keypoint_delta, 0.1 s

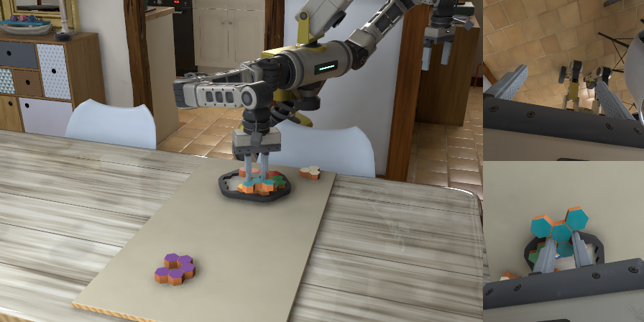R 32 555 1156, 0 100 -1, -98 -1 -19, 26. L 636 397 1680, 0 100 0, -75 0 -66, 110. Base. Camera 645, 0 40 91, 100 1 0

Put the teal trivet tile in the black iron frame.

R476502550474500497526500507 L500500500500500500500500500 B500500500
